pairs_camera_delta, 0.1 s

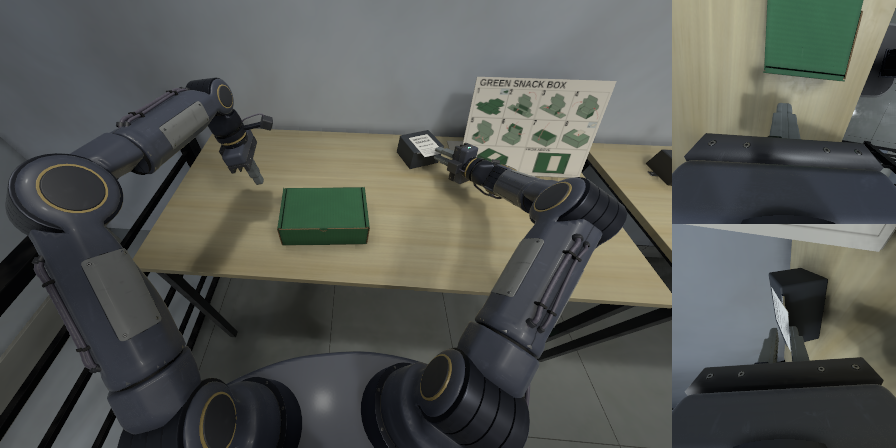R 344 -234 873, -47 -52 71, 8 78 62, 16. L -208 -120 700, 21 60 77, 3 79 -62, 0. Base. Head -5 52. Camera 632, 0 -61 -79

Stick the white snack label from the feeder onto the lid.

R: position x=-4 y=-5 z=+5 rotation rx=+0.4 ry=+0.0 rz=+0.0 grip=-16 | L: position x=+0 y=+0 z=+0 grip=+1 | base forward=+0 left=+0 turn_left=+0.0
